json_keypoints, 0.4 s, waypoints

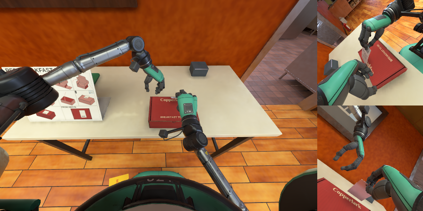R 448 -96 975, 82 1 -58, 58 6 82, 0, tips 14 41 124, 23 53 124, 6 52 124, -10 43 56, -22 42 51. L 500 31 974, 0 23 -97, 3 97 23, 30, tips 15 -24 125, 21 -69 125, 4 -69 125, -13 -70 122, -27 -72 109. Base. Head 0 48. Camera 108 0 1350, 62 0 -79, 0 -100 0
{"right": {"points": [349.8, -96.5, 1044.3, 442.0, -96.3, 966.8, 453.5, -95.2, 983.1], "thumb": [14.4, 40.7, 123.6], "index": [22.9, 53.3, 124.4], "middle": [6.0, 52.2, 124.4], "ring": [-9.9, 42.7, 56.2], "little": [-21.9, 42.0, 50.9]}, "left": {"points": [500.0, 3.6, 1090.3, 500.5, 55.6, 979.4, 499.2, 7.3, 967.8], "thumb": [15.3, -24.4, 124.6], "index": [20.8, -69.2, 125.1], "middle": [4.2, -69.0, 125.2], "ring": [-12.6, -69.9, 121.8], "little": [-27.5, -72.0, 109.3]}, "base": [0.0, 0.0, 0.000], "head": [0.001, 0.836]}

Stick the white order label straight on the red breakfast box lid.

{"right": {"points": [343.0, -95.1, 1018.3, 435.2, -96.3, 940.8, 446.7, -95.2, 957.1], "thumb": [12.5, 45.8, 122.5], "index": [22.6, 50.5, 123.7], "middle": [6.4, 49.3, 123.6], "ring": [-10.0, 43.0, 56.1], "little": [-21.5, 42.0, 50.8]}, "left": {"points": [498.9, 2.6, 1088.1, 499.4, 54.8, 977.2, 498.0, 6.1, 965.5], "thumb": [15.5, -24.1, 123.8], "index": [20.8, -69.3, 125.1], "middle": [4.3, -68.9, 125.1], "ring": [-12.6, -70.4, 121.8], "little": [-27.4, -71.9, 109.3]}, "base": [0.1, 0.0, 0.000]}
